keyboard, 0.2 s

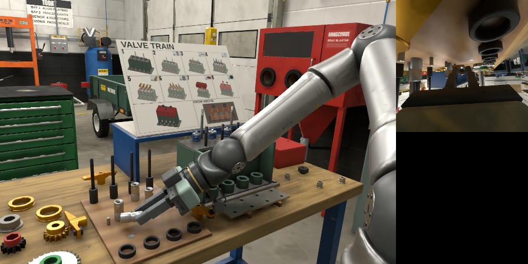R -106 333 556, -82 54 -20, 25 2 -97, 21. Base. Camera 366, 1 26 97, 100 -4 0

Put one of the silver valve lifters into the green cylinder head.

> d33 r15 w2 i12 q5 l1 x21
